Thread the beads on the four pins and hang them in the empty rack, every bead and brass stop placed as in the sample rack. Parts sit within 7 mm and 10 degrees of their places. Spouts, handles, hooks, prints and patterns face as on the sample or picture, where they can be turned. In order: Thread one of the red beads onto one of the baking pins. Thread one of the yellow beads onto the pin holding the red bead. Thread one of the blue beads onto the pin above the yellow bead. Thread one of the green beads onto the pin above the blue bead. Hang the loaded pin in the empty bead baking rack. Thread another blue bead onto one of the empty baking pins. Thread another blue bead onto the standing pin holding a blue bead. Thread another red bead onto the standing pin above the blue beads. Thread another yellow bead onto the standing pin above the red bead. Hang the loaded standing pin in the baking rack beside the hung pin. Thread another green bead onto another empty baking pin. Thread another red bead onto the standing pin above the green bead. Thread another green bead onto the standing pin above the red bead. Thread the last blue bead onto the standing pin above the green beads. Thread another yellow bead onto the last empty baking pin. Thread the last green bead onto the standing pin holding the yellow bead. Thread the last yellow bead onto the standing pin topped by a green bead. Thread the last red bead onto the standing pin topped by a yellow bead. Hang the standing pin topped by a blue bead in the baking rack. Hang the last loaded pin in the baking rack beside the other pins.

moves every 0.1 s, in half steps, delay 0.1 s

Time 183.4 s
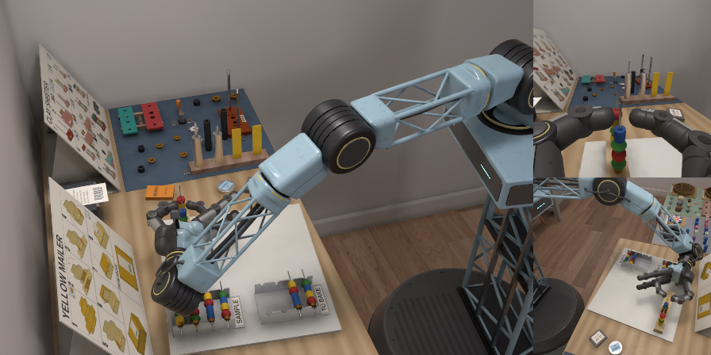C539 R446769555495500600600500505015t500479657i530625657m500518660r470625657e532695522

hold
hold
Rt500501501m500498500
Rt500505501m500495500
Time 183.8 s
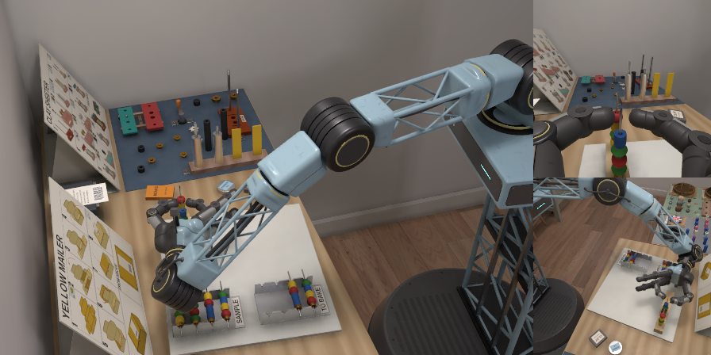C539 R446769557495500600600500505015t500480658i530625657m500518660r470625657e531695523

Rt500505500m500495500
Rt500505500m500495500
Rt500504500m500495500
Rt500504500m500495500
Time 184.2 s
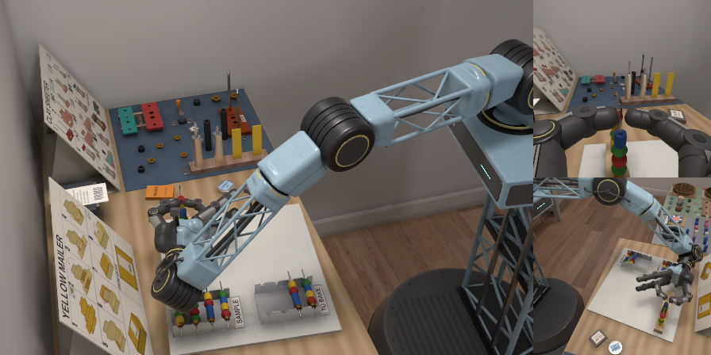C539 R446769557495500600600500505005t500484658i530625657m500512660r470625657e531695523

Rt500504500m500495500
Rt500504500
Rt500500499m500499499
Rt500502499i500498502m500496498r500498502
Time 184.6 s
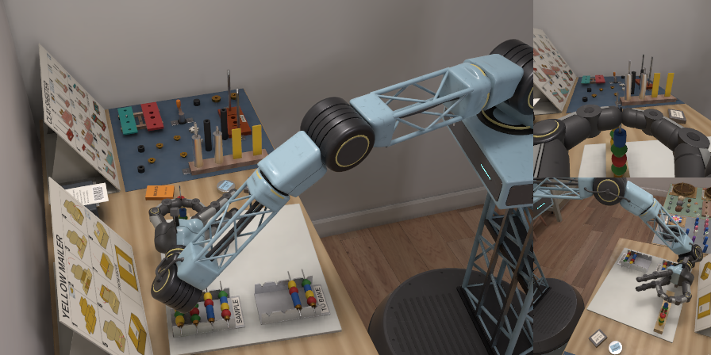C539 R446769557495500600600500505000t500488658i530625657m500508660r470625657e531695523

Rt500503498i500493506m500493497r500493506
Ri500493506m500494497r500493506
Ri500492506r500492506
Ri500492506r500492506
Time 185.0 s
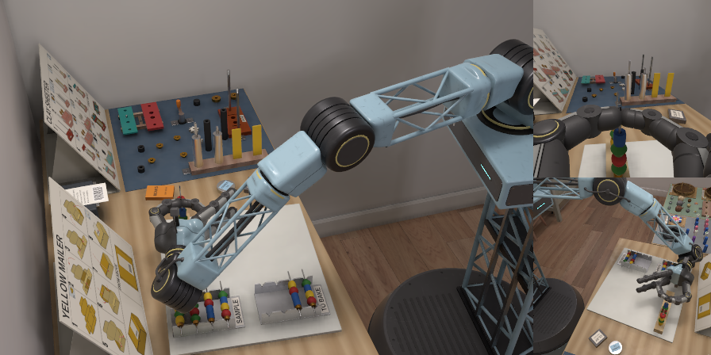C539 R446769557495500600600500505000t500488658i530617663m500506660r470618663e531695523

R500492500i500492506r500492506
R500478500i500492505r500492505
R503464499498502499500i500492505r500492505
R506456499494502498500i500492505r500492505e496450509
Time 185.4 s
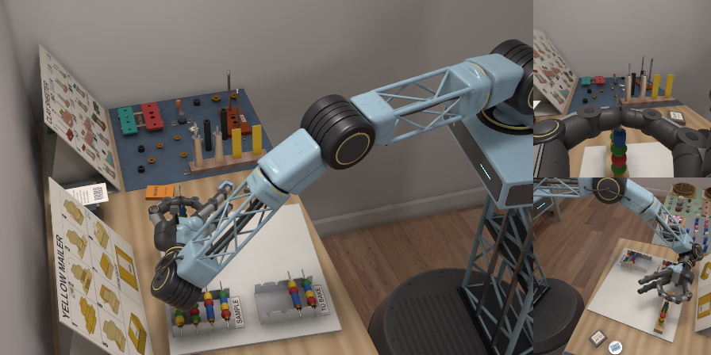C539 R446765557495500600600500505000t500488658i530607670m500506660r470607670e531691523

R516460491488504497500i500492505r500492505
R534468482478508493500i500495502r500494503
R553480468469510489500i500499500r500498501
R563490460463510487500r500501499
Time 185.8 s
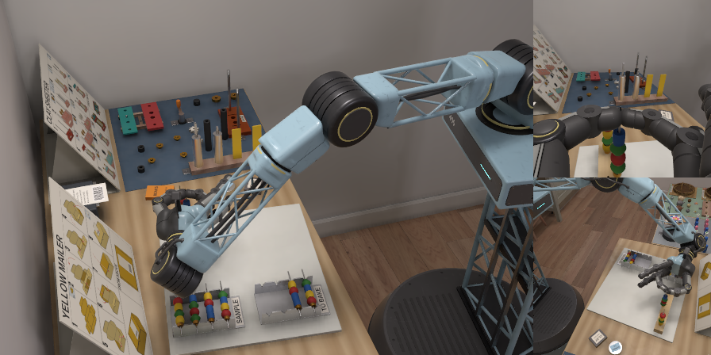C539 R452759553499514599600496501000t500489658i530600674m500506660r470600674e532676525

R567498458461512486500
R567504458461512486500i500502499r500502498
R565508459461512486500
R565512459460510488500
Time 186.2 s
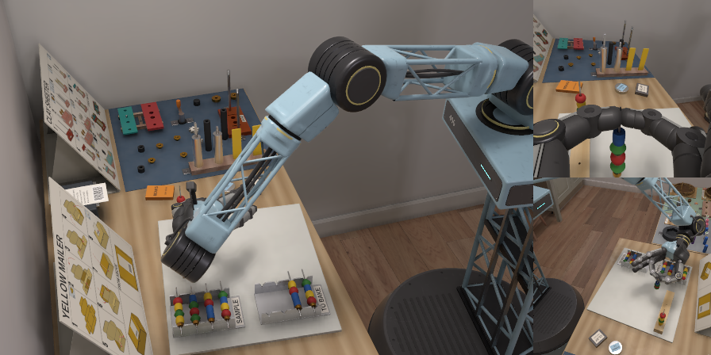C539 R466760545508538592599486497000t500489658i530602673m500506660r470602672e535660530

R565516459460510488500
R565518459458508487500
R564520461458508487500
R564522461457508488500
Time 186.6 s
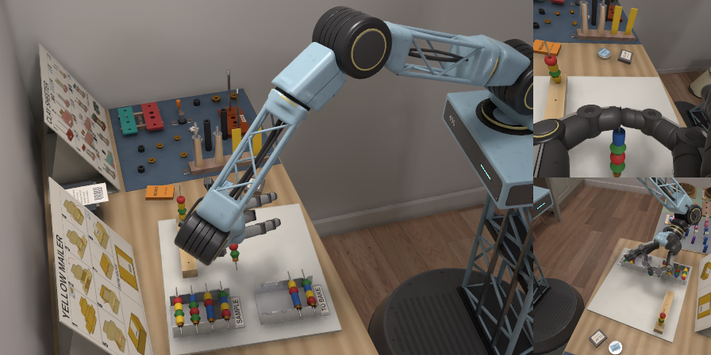C539 R479764536516560578597478498000t500489658i530603672m500506660r470602672e536647537

R564526461457508488500
R563528463457506488500
R560532463458506491500
R558538464458506491500
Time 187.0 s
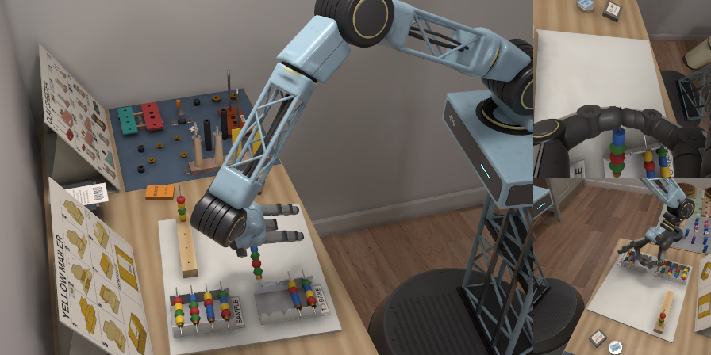C539 R492770528523578558596471501000t500489658i530603672m500506660r470602672e537638547

R553544468458504491500
R545550472458504491500
R532550481464504493500
R519542489472504496500
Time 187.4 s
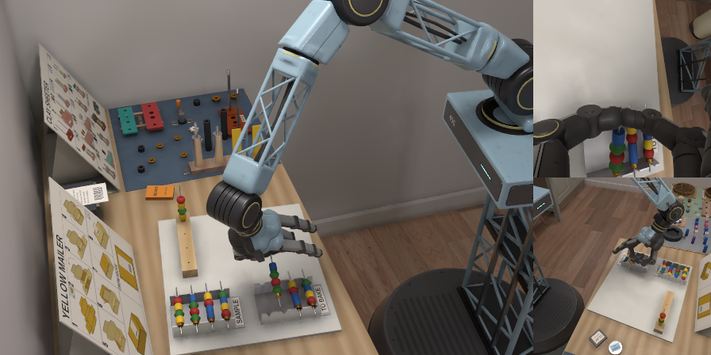C539 R501780522528589536594467507000t500489658i530603672m500506660r470602672e535636558

R508528496482502498500
R503512499
hold
R500500500498500499500
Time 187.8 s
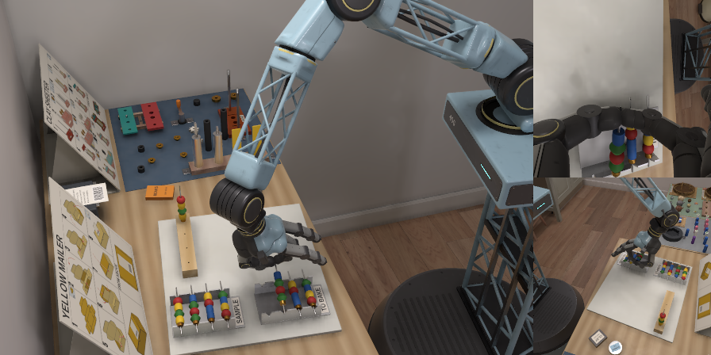C539 R502783521529591529594467509000t500489658i530603672m500506660r470602672e534637562

R500500500
hold
R500502500
R500512500496498499500
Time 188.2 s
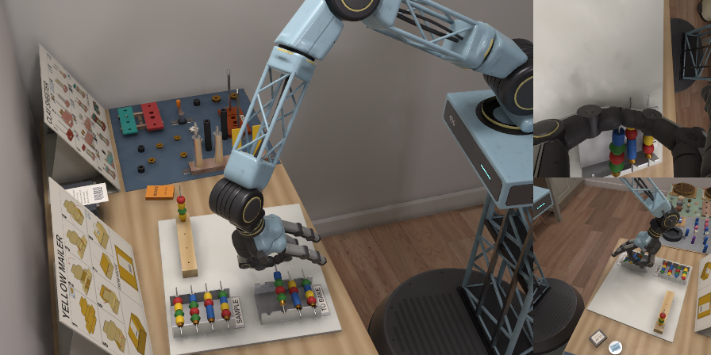C539 R502783521530591529594467509000t500489658i530603672m500506660r470602672e534637562

R500522500494498498500
R500526500491498499500
R502522497491500499500
R501516498489500498500
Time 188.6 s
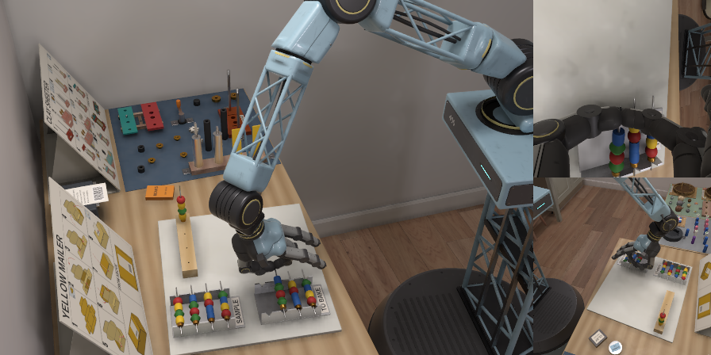C539 R502788520530592524593466512000t500489658i530603672m500506660r470602672e532640565

R500514500488500497500
R498514503485500497500
R499516504484500499500
R502516504483500496500
